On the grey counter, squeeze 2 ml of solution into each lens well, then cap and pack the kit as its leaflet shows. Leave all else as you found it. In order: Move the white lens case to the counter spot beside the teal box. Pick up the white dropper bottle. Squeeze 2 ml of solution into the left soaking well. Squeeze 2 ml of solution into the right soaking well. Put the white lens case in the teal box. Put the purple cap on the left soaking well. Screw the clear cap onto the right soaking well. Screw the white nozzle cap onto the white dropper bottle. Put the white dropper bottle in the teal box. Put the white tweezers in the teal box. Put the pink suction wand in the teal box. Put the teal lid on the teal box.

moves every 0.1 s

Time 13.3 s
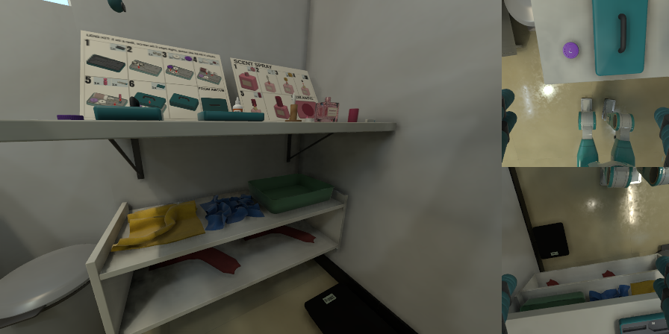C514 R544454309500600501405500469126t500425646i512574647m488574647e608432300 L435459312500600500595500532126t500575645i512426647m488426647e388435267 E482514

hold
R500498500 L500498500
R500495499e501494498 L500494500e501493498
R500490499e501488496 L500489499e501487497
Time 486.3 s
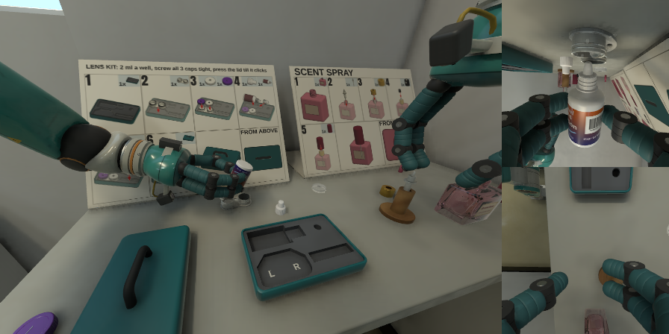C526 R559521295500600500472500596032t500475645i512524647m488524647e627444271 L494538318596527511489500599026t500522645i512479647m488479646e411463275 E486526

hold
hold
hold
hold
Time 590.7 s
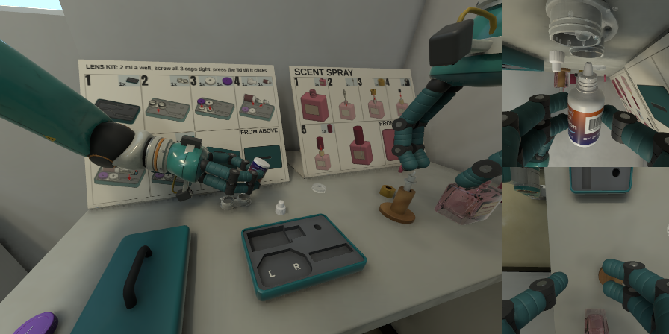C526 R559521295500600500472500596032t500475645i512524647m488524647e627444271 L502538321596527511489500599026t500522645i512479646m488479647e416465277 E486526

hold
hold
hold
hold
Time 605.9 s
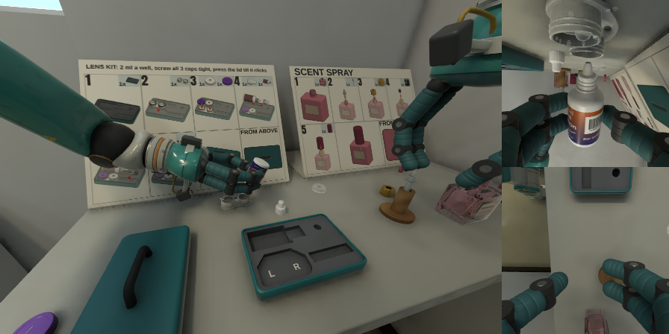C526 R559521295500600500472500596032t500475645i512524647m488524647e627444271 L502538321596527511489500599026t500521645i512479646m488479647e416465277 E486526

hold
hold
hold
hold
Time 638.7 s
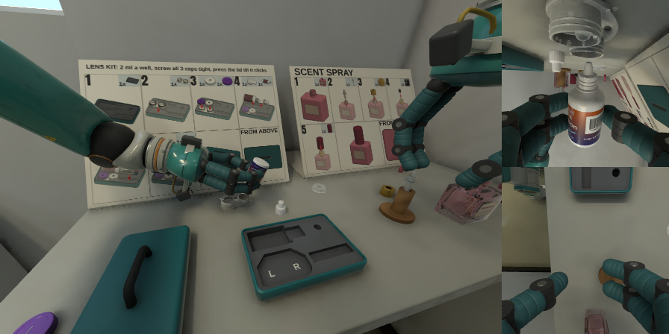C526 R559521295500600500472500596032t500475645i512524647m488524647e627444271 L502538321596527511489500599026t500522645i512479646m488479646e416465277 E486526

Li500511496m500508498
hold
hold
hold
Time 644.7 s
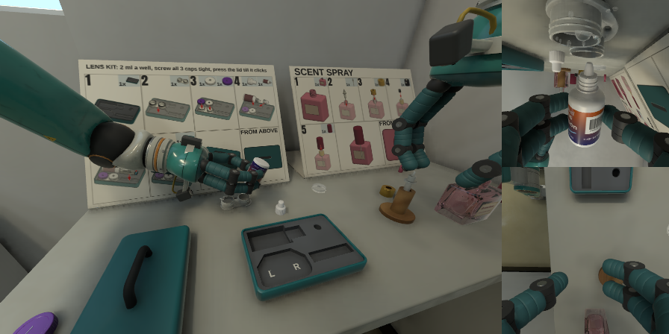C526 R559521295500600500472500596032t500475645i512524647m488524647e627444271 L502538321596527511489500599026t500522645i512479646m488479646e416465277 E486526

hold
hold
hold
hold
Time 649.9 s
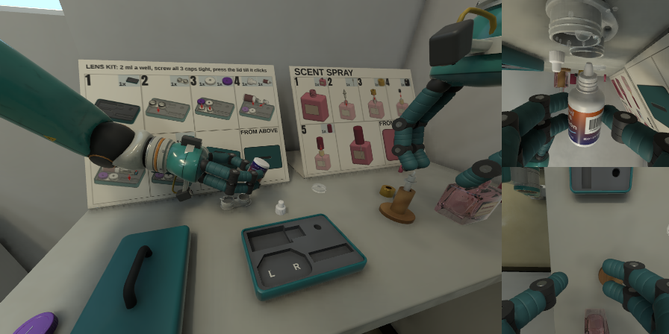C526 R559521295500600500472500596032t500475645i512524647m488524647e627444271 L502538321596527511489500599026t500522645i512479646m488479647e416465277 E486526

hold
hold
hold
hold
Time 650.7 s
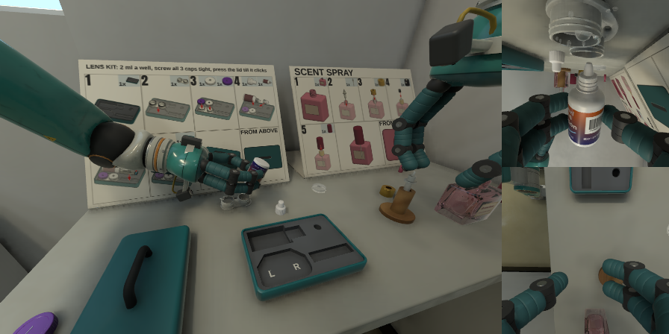C526 R559521295500600500472500596032t500475645i512524647m488524647e627444271 L502538321596527511489500599026t500522645i512479646m488479647e416465277 E486526

hold
Li500509498m500510497
hold
hold
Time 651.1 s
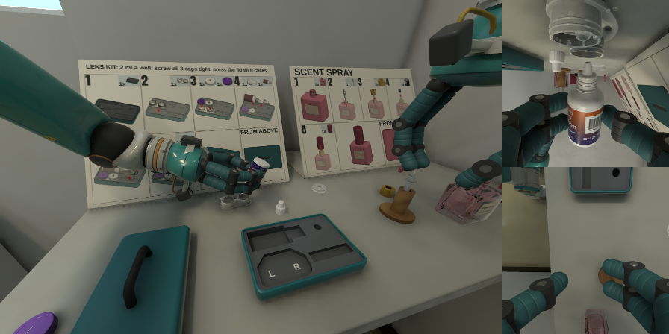C526 R559521295500600500472500596032t500475645i512524647m488524647e627444271 L502538321596527511489500599026t500522645i512479647m488479647e416465277 E486526

hold
hold
hold
hold
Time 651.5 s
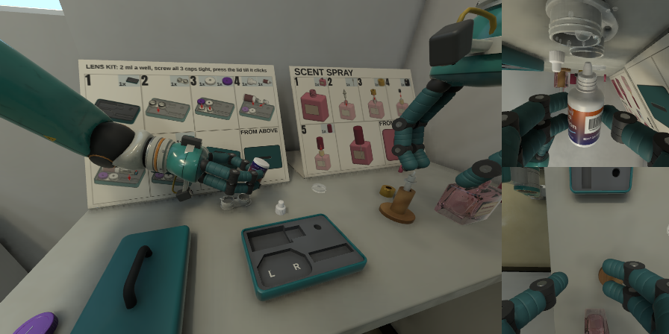C526 R559521295500600500472500596032t500475645i512524647m488524647e627444271 L502538321596527511489500599026t500522645i512479647m488479647e416465277 E486526

hold
hold
hold
hold
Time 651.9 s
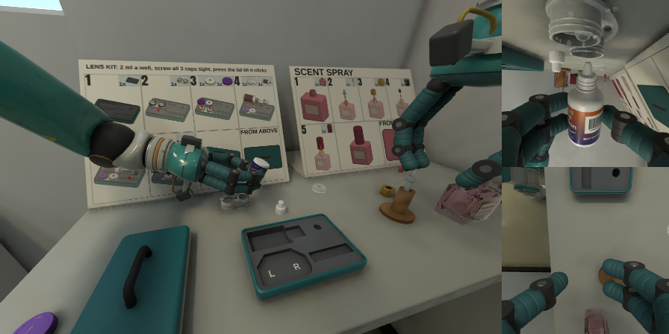C526 R559521295500600500472500596032t500475645i512524647m488524647e627444271 L502538321596527511489500599026t500522645i512479647m488479647e416465277 E486526

hold
hold
hold
hold
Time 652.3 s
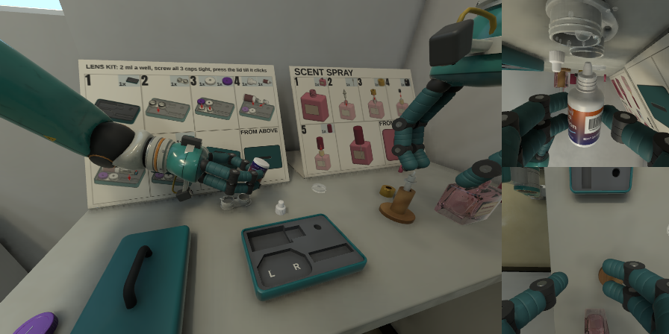C526 R559521295500600500472500596032t500475645i512524647m488524647e627444271 L502538321596527511489500599026t500522645i512479647m488479647e416465277 E486526

hold
hold
hold
hold
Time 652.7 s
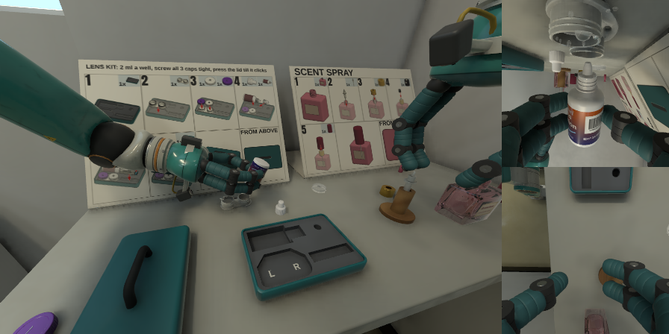C526 R559521295500600500472500596032t500475645i512524647m488524647e627444271 L502538321596527511489500599026t500522645i512479647m488479647e416465277 E486526

hold
hold
hold
hold
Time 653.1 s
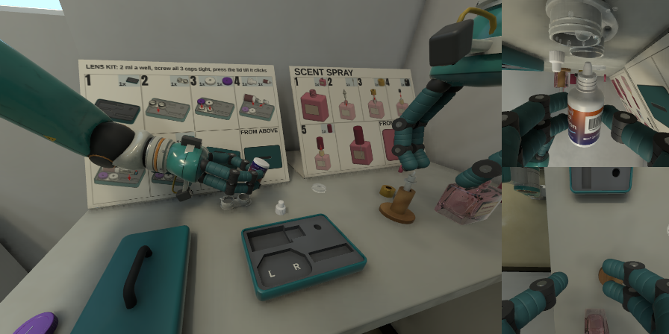C526 R559521295500600500472500596032t500475645i512524647m488524647e627444271 L502538321596527511489500599026t500522645i512479647m488479647e416465277 E486526

hold
hold
hold
hold
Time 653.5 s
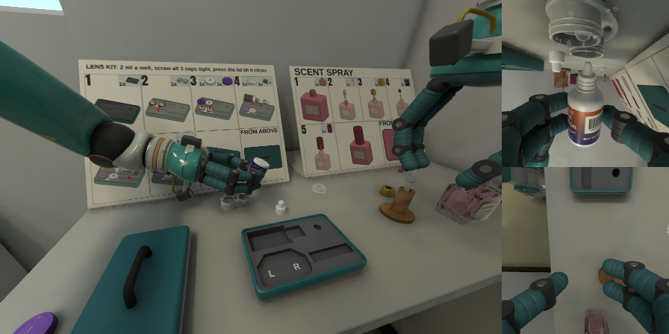C526 R559521295500600500472500596032t500475645i512524647m488524647e627444271 L502538321596527511489500599026t500522645i512479647m488479647e416465277 E486526

Lt500488496i500510497
hold
hold
hold
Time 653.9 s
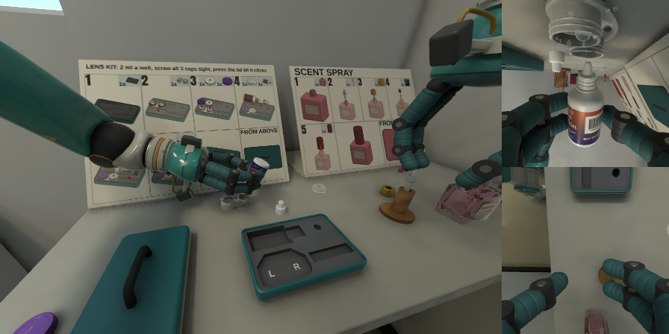C526 R559521295500600500472500596032t500475645i512524647m488524647e627444271 L502538321596527511489500599026t500522645i512479647m488479647e416465277 E486526

hold
hold
hold
hold
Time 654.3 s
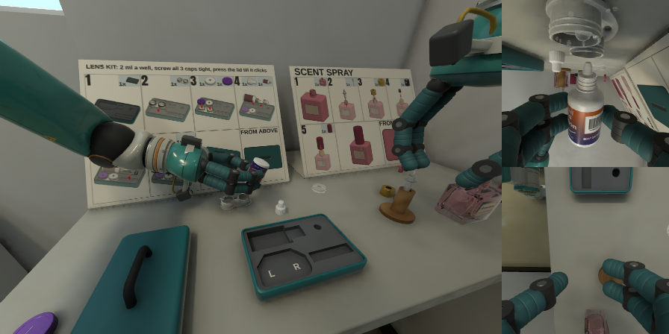C526 R559521295500600500472500596032t500475645i512524647m488524647e627444271 L502538321596527511489500599026t500522645i512479647m488479647e416465277 E486526

hold
hold
hold
hold
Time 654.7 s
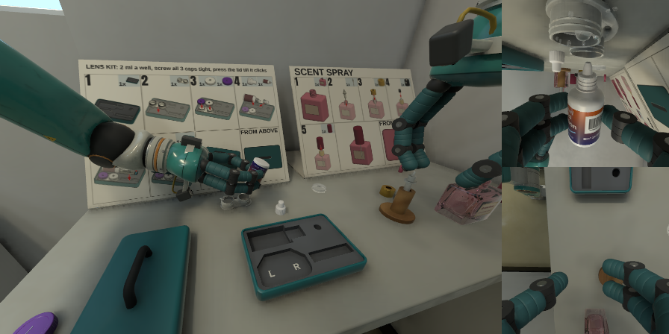C526 R559521295500600500472500596032t500475645i512524647m488524647e627444271 L502538321596527511489500599026t500522645i512479647m488479647e416465277 E486526

hold
hold
hold
hold
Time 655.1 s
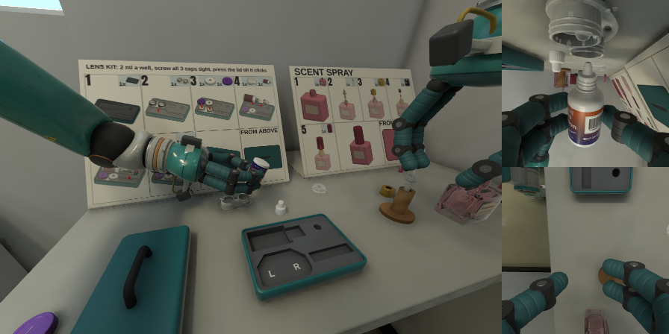C526 R559521295500600500472500596032t500475645i512524647m488524647e627444271 L502538321596527511489500599026t500522645i512479647m488479647e416465277 E486526

hold
hold
hold
hold
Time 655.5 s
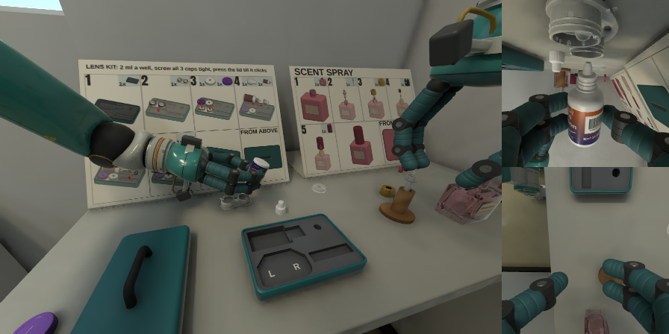C526 R559521295500600500472500596032t500475645i512524647m488524647e627444271 L502538321596527511489500599026t500522645i512479647m488479647e416465277 E486526

hold
hold
hold
hold
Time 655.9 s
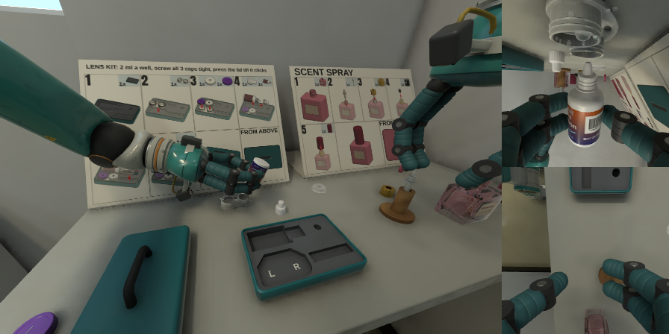C526 R559521295500600500472500596032t500475645i512524647m488524647e627444271 L502538321596527511489500599026t500522645i512479647m488479647e416465277 E486526

hold
hold
hold
hold
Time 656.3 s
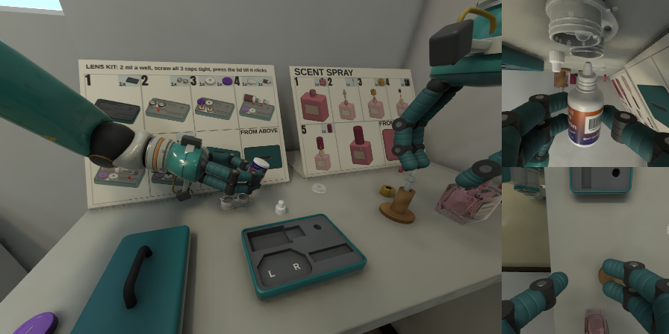C526 R559521295500600500472500596032t500475645i512524647m488524647e627444271 L502538321596527511489500599026t500522645i512479647m488479647e416465277 E486526

hold
hold
hold
hold
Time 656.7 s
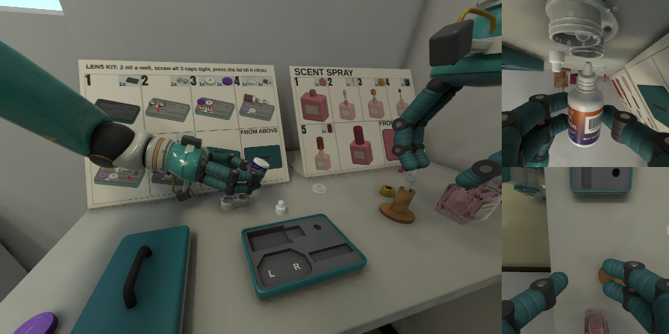C526 R559521295500600500472500596032t500475645i512524647m488524647e627444271 L502538321596527511489500599026t500522645i512479647m488479647e416465277 E486526

hold
hold
hold
hold
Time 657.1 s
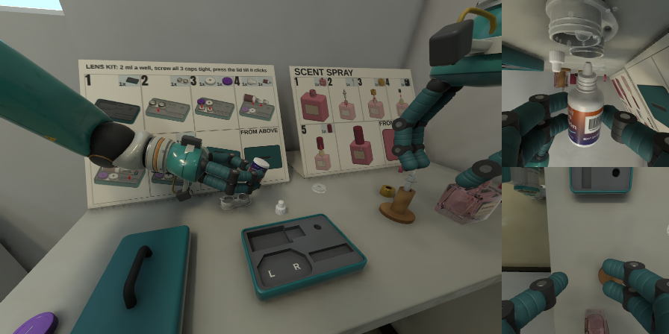C526 R559521295500600500472500596032t500475645i512524647m488524647e627444271 L502538321596527511489500599026t500522645i512479647m488479647e416465277 E486526

hold
hold
hold
hold
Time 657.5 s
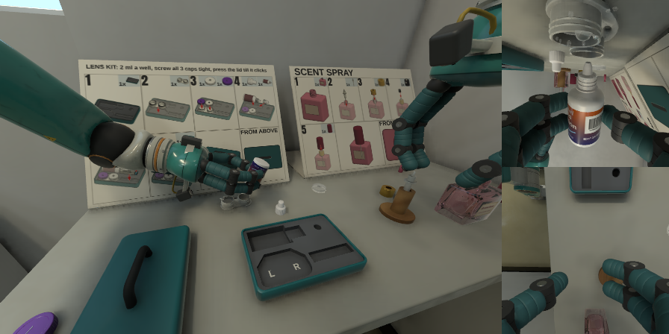C526 R559521295500600500472500596032t500475645i512524647m488524647e627444271 L502538321596527511489500599026t500522645i512479647m488479647e416465277 E486526

hold
hold
hold
hold
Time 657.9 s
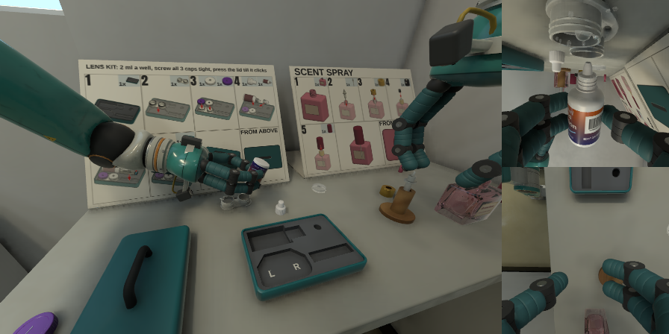C526 R559521295500600500472500596032t500475645i512524647m488524647e627444271 L502538321596527511489500599026t500522645i512479647m488479647e416465277 E486526

hold
hold
hold
hold
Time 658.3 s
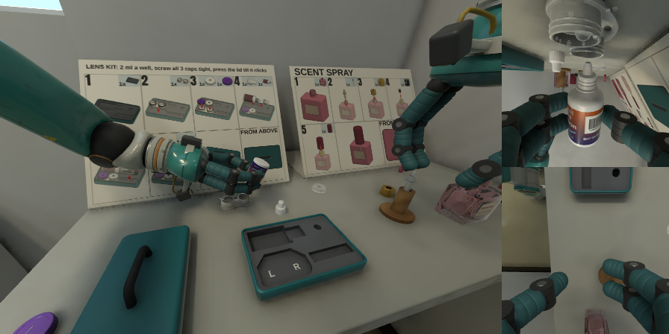C526 R559521295500600500472500596032t500475645i512524647m488524647e627444271 L502538321596527511489500599026t500522645i512479647m488479647e416465277 E486526

hold
hold
hold
hold
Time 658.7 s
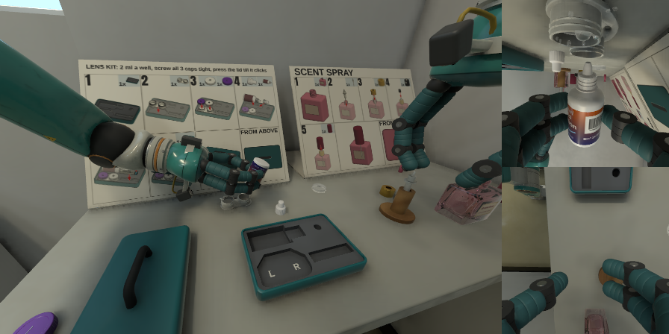C526 R559521295500600500472500596032t500475645i512524647m488524647e627444271 L502538321596527511489500599026t500522645i512479647m488479647e416465277 E486526

hold
hold
hold
hold
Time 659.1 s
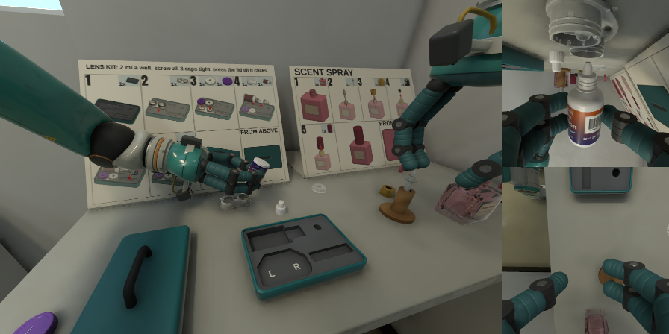C526 R559521295500600500472500596032t500475645i512524647m488524647e627444271 L502538321596527511489500599026t500522645i512479647m488479647e416465277 E486526

hold
hold
hold
hold
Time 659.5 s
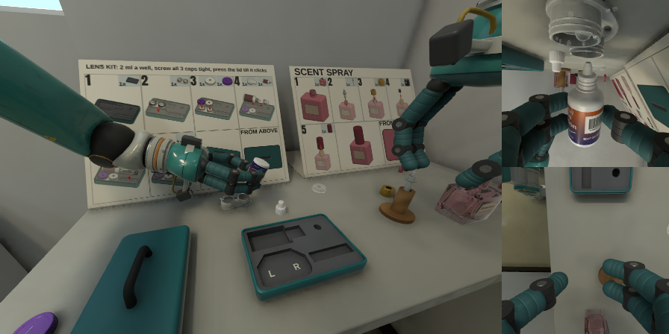C526 R559521295500600500472500596032t500475645i512524647m488524647e627444271 L502538321596527511489500599026t500522645i512479647m488479647e416465277 E486526

hold
hold
hold
hold
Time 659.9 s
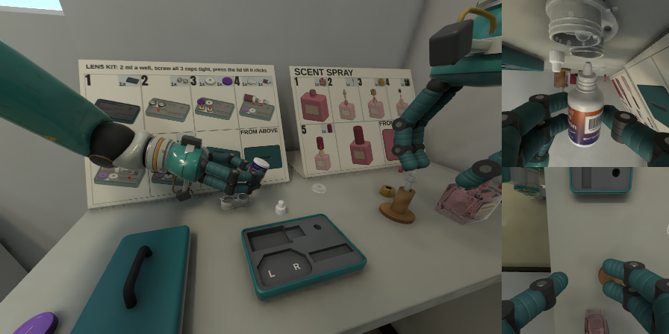C526 R559521295500600500472500596032t500475645i512524647m488524647e627444271 L502538321596527511489500599026t500522645i512479647m488479647e416465277 E486526

hold
hold
hold
hold
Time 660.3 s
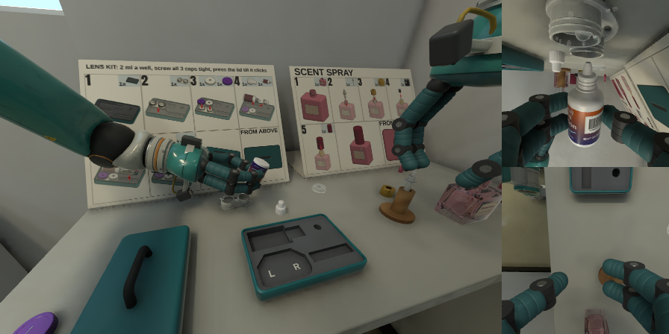C526 R559521295500600500472500596032t500475645i512524647m488524647e627444271 L502538321596527511489500599026t500522645i512479647m488479647e416465277 E486526

hold
Lt500489496i500511496
hold
hold
